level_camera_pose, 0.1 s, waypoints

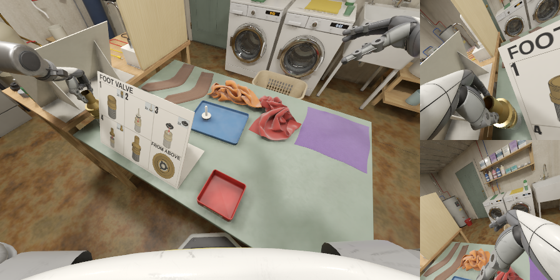R 367 201 460, -74 54 40, 44 -6 90, 104, tips 9 -10 133, 26 112 135, 7 113 135, -11 44 71. L -491 427 534, 0 100 0, 0 0 -100, 17, tips 15 -26 134, 16 -72 135, 7 -47 73, -11 -44 65. Camera 595, 0 81 59, 100 0 0
R592550365426554540544494590104t500500500i500500500m500500500r500500500 L377607384500600500500500400017t500500500i500500500m500500500r500500500

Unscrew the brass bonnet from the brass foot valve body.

Rr499499500 L378597384500600500500500400001t505464486i507534486m500500497r500499497
